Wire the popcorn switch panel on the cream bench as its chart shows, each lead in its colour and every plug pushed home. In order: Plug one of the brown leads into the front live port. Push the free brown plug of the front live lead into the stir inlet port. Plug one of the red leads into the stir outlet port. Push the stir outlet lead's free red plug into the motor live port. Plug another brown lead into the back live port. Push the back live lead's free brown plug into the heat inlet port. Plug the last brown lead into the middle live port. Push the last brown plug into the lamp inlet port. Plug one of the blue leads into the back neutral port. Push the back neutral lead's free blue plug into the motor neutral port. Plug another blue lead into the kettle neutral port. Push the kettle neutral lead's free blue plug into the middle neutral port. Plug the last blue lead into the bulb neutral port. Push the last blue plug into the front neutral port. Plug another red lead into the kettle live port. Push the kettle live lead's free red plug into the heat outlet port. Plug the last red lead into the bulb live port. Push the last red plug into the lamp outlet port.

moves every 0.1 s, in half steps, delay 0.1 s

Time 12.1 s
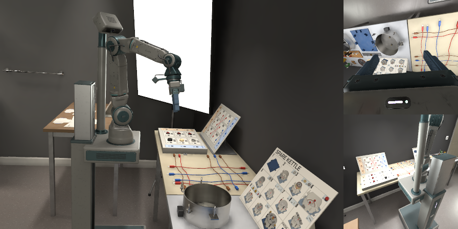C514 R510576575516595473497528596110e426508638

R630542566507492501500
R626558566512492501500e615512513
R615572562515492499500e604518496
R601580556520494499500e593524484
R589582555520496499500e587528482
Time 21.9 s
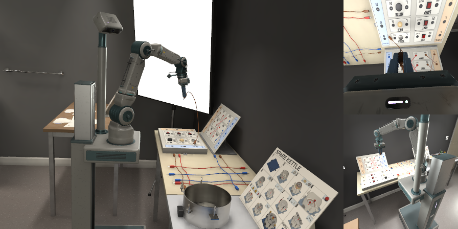C514 R525586735523597503487500599011e455512670

R455564622503500476500
R458574616503500476500
R459586609505500475500
R462596601505500475500
R462606592503500476500
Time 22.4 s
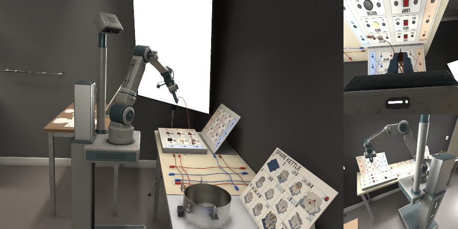C514 R514602766543590506487500599011e455519688

R463612586502500479500
R459612586503500483500
R457610587503500487500
R460618579
R468622564
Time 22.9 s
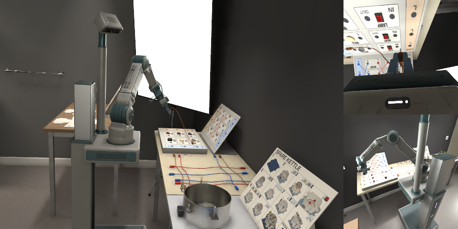C514 R504630789557582508487500599011e449535714

R483606538
R496578513
R502544499
R503522496
hold
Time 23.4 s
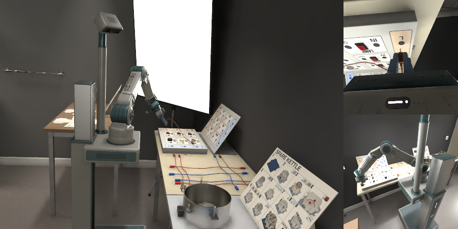C514 R499653798558581508487499599011e447551727

R502502499
hold
hold
R503502501498500501500
R505506504497500504500
R505508506
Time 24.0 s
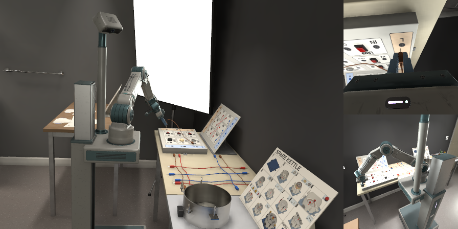C514 R500654798558581508487500599011e447552728

R505508504
R504508503
R503512501
R503516501
R500520500
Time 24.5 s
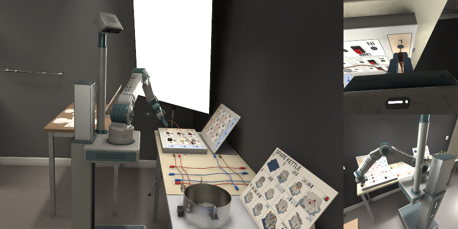C514 R501656800556582507487500599011e449555729

R500522500
R499526498
R499530498
R499532498
R499534498
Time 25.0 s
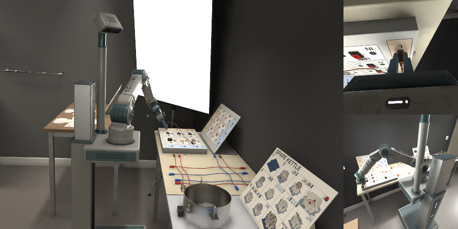C514 R501660800557582508487500599011e448557731

R499530498
hold
hold
R501522497
R499514498
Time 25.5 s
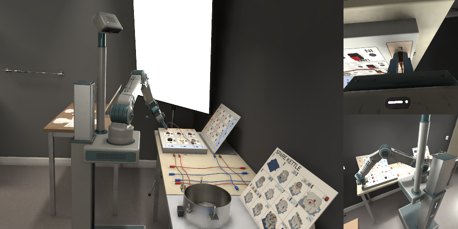C514 R500661800558581508487500599011e447558731

R499504498
R499498498
R499496498
hold
hold
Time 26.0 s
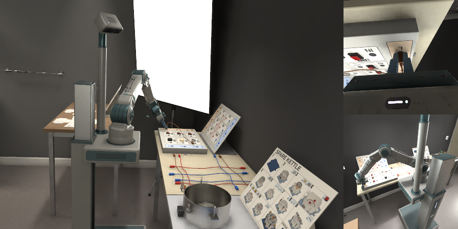C514 R501661800557582508487500599011e448557731

R499496498500500500516
hold
hold
hold
R497496499
R495488498
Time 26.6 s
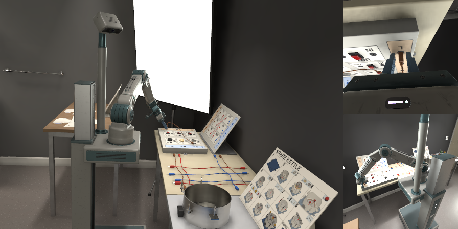C514 R500660800556582508487500599027e448557730

R490474498
R484456499
R480436497500500500509
R479416498499500503500
R486412489497498508500
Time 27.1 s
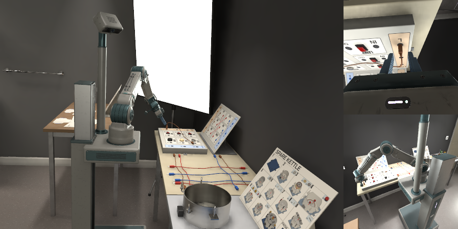C514 R497650799556582508487500599036e446551727

R494420483497494520500
R505444470494490537500
R516470460489486553500
R524492450485480564500
R528502441483476567500
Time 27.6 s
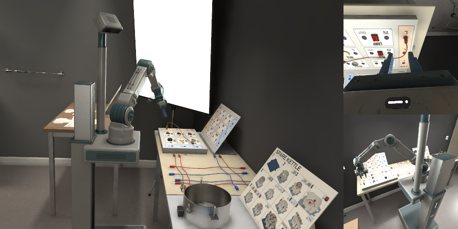C514 R497636792531595506478501598036e458540715

R534504431480468566500
R542506420478460563500
R549508412476452558500
R556508404472446550500
R561508399470440542500
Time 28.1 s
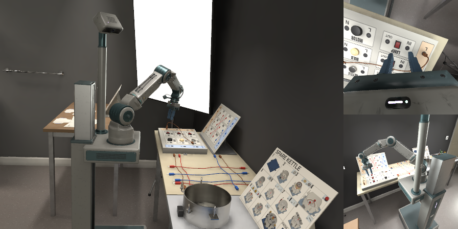C514 R507637773480597487447501585036e486547705

R563510400468436534500
R564510402467434528500
R565508404466432522500
R568510404466430517500e516540510
R570512408466428513500e511526503
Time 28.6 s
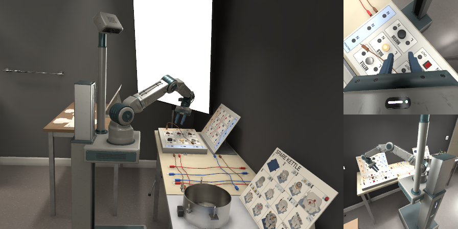C514 R522638749475581448410500543036e497563707

R570516413467428506500
R569520415467428501500
R566528423472432499500
R562538432477440498500
R550544445483454497500
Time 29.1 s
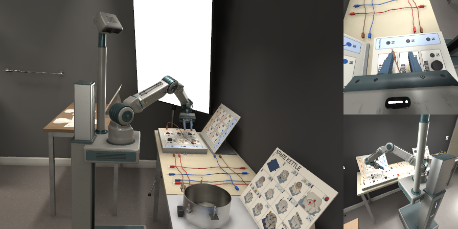C514 R539643729511563423401500485036e498563706

R535548459489472497500
R523542475495486496500
R512534485499494498500
R505520493
hold
